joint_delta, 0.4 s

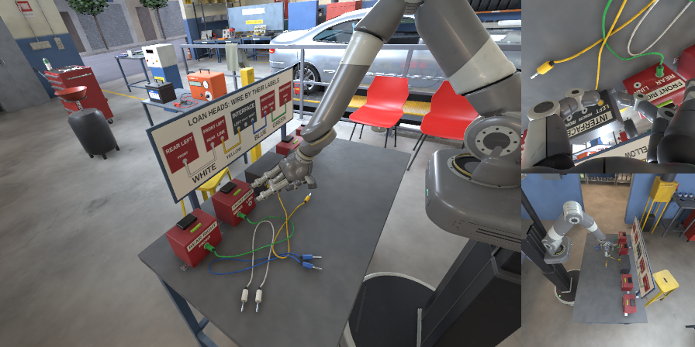R joints 22 37 34 127 -112 23 46, 587 72 111, 43 3 -90, 53 80 28, 25, tips 0 -25 158, 30 125 157, 0 23 160, -30 121 160. Torso joints 867. Base. Camera 286 685 679, 44 -69 -58, -87 -49 -8

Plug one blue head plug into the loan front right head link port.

R580536641555425588841499t500500500i500500500m500500500r500504496 B500500500
